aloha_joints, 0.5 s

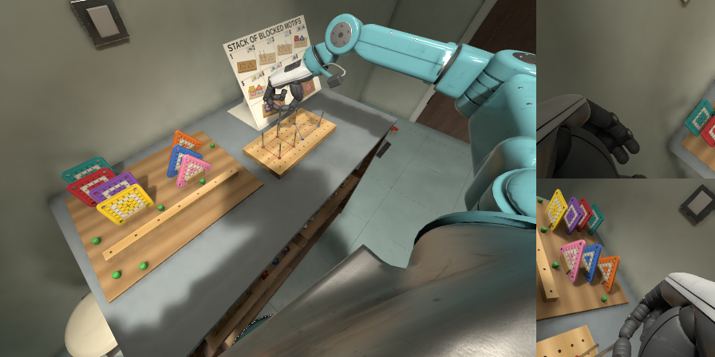R joints 86 71 -73 94 105 -54 -28, 550 -341 187, 8 8 -99, 71 69 11, 0, tips 18 37 106, 19 53 108, 7 44 66. L joints 88 41 -29 99 55 -115 30, 548 301 382, 0 0 -100, -100 0 0, 23, tips 15 -28 124, 24 -65 125, 6 -65 125. Torso joints 258. Base. Head -33 52. Camera 150 -41 525, 51 -34 -79, -55 -83 0
[1.536, 0.707, -0.500, 1.719, 0.968, -2.011, 0.530, 0.23, 0.015, -0.028, 0.124, 0.024, -0.065, 0.125, 0.006, -0.065, 0.125, 1.493, 1.243, -1.282, 1.641, 1.827, -0.936, -0.487, 0.00, 0.018, 0.037, 0.106, 0.019, 0.053, 0.108, 0.007, 0.044, 0.066, 0.258, 0.000, 0.000, 0.000, -0.583, 0.913]

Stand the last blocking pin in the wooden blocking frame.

[1.537, 0.707, -0.500, 1.718, 0.967, -2.012, 0.529, 0.24, 0.015, -0.027, 0.124, 0.024, -0.065, 0.125, 0.006, -0.065, 0.125, 1.442, 1.261, -1.279, 1.297, 2.058, -1.030, -0.915, 0.00, 0.018, 0.040, 0.105, 0.019, 0.050, 0.107, 0.007, 0.044, 0.066, 0.258, 0.000, 0.000, 0.000, -0.583, 0.913]
